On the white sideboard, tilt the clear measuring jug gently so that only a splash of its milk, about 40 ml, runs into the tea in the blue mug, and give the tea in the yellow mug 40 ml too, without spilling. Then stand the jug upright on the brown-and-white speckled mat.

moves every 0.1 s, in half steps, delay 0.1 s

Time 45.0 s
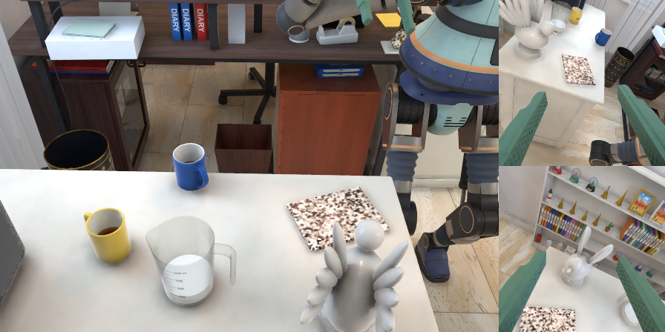C541 R562585447506542410406472481080e528616531 L669610418409541507488458590080e758616468

hold
R500504500 L500504500
R500514500e500514500 L500514500e500514500
R500528500e498526499 L500526500e500528500
R500538500e498538499 L500538500e500540500
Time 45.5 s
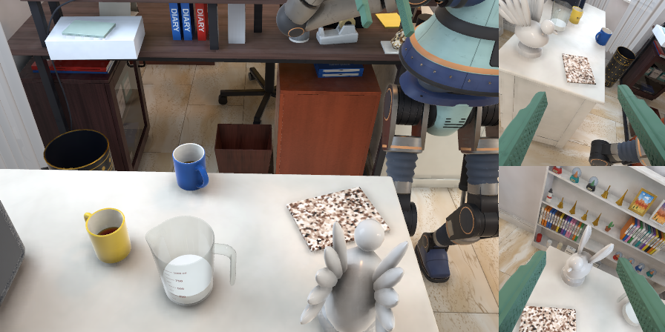C541 R562587447506542410406472481080e528618531 L669613418409541507488458590080e758617468

R500548500e502548501 L500548500e500546503
R500554500e505556503 L500554500e500548503
R500550500e503550502 L500550500e500546503
R500540500e500540500 L500542500e500540500
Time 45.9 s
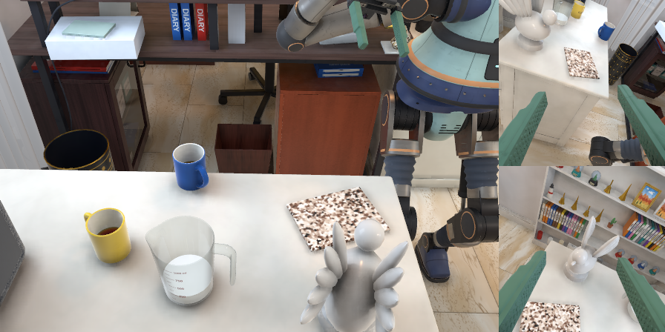C541 R562598447506542410406472481080e529628531 L669623418409541507488458590080e758626468

R500540500e500540500 L500540500e500540500
R500542500e500540500 L500540500e500540500
R500540500e500540500 L500540500e500542500
R500538500e498538499 L500540500e500540500
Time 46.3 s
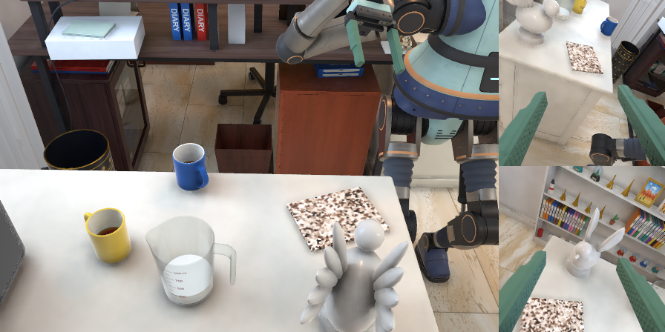C541 R562607447506542410406472481080e529637532 L669632418409541507488458590080e758635469

R500540500e500540500 L500540500e500540500
R500540500e500540500 L500540500e500540500
R500540500e500540500 L500540500e500540500
R500540500e500540500 L500540500e500540500
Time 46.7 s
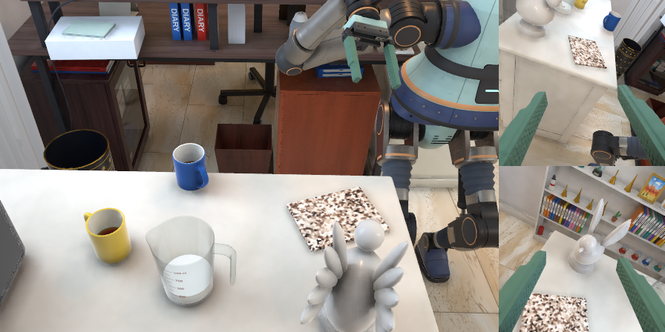C541 R562615447506542410406472481080e529646532 L669641418409541507488458590080e758644469

R500532500e497532498 L500530500e500536497
R500522500e493520495 L500520500e500530497
hold
L500502500
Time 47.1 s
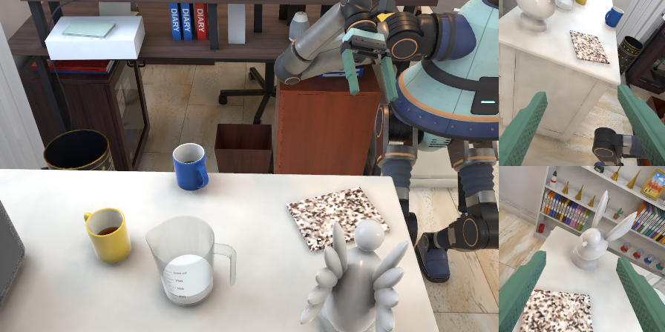C541 R562621447506542410406472481080e528653531 L669647418409541507488458590080e758652468

hold
hold
hold
R485508497496498495460
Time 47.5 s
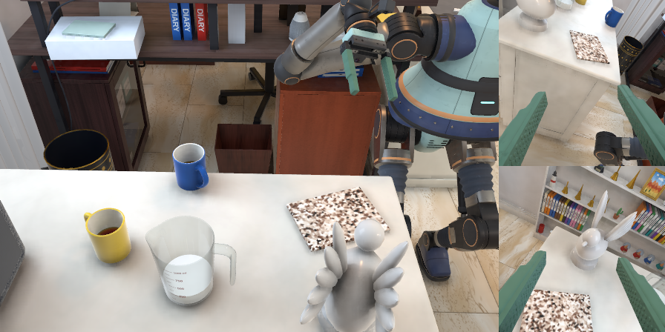C541 R562621447506542410406472481080e528653531 L669647418409541507488458590080e758652468

R467518491495496489460
R447530484493496483460
R432540478491494479500
R424548472491496479460
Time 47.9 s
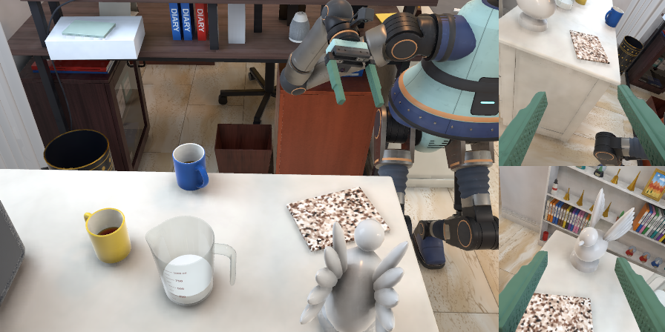C541 R554626445513537408404480479072e533663533 L669647418409541507488458590080e758652468

R424552468492498480500
R425554464493502483500
R423558460494504484500
R427560458495506487500
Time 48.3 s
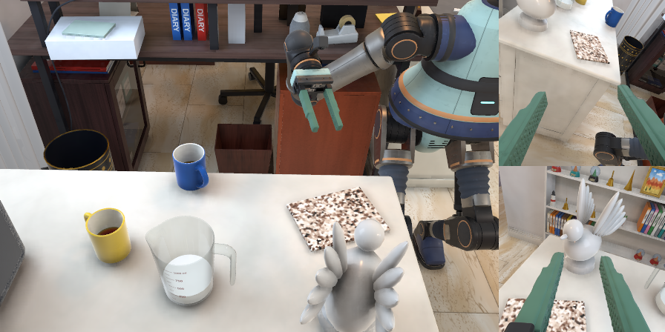C541 R538637437519529406403493478037e541675535 L669647418409541507488458590080e758652468

R431558456497508488500
R431558453497510490500
R432560451497512493500
R432562447499514494500
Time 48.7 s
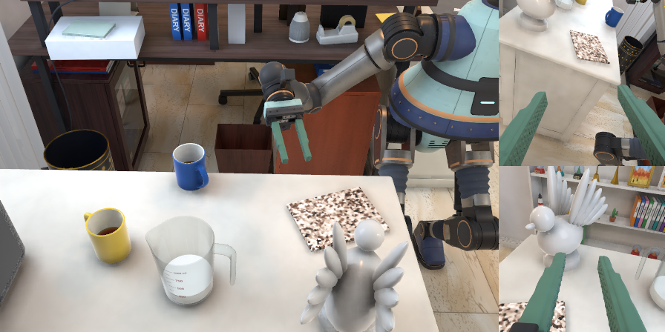C541 R522649428516525405401501483037e544678532 L669647418409541507488458590080e758652468

R436558445501516496500
R438558443500518497500
R439556441500520500500
R439554437502522501500
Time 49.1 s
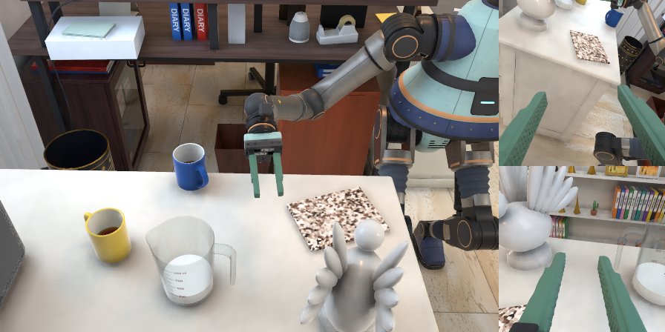C541 R508662416506524403400504495037e544679526 L669647418409541507488458590080e758652468

R441550435500524503500
R450540442499524504500
R460532449501524506500
R471518462501518506500
